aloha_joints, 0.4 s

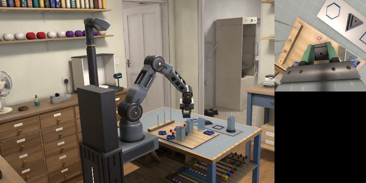R joints 9 30 106 46 33 92, 570 -5 131, 37 34 -87, 67 -74 -1, 38. Torso joints 555. Base. Camera -852 -1131 695, 64 74 -22, 75 -66 -6
[0.155, 0.522, 1.857, 0.806, 0.573, 1.610, 0.41, 0.555, 0.000, 0.000, 0.000]

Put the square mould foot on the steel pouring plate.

[0.220, 0.598, 1.664, 0.630, 0.539, 2.009, 0.30, 0.555, 0.000, 0.000, 0.000]
